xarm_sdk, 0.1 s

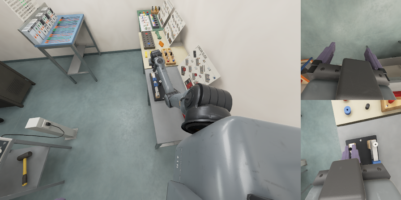R 313 -813 1003, 16 -43 -89, -93 -36 1, 9. L 579 275 968, 0 0 -100, 0 -100 0, 94. Base. Head -77 60. Camera 175 -65 1673, 11 -49 -87, -98 -22 0
right.set_servo_cartesian([313.5, -812.8, 1002.9, 179.5, -27.5, -68.7])
right.set_gripper_position(82)
left.set_servo_cartesian([579.5, 274.5, 968.3, 180.0, 0.0, 0.0])
left.set_gripper_position(850)
base.move(0.0, 0.0, 0.0)
head.move(-77.4, 60.2)

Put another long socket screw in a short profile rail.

right.set_servo_cartesian([313.1, -811.6, 1002.7, 179.2, -29.0, -68.6])
right.set_gripper_position(0)
left.set_servo_cartesian([579.2, 275.0, 968.7, 180.0, 0.0, 0.0])
head.move(-77.3, 60.2)
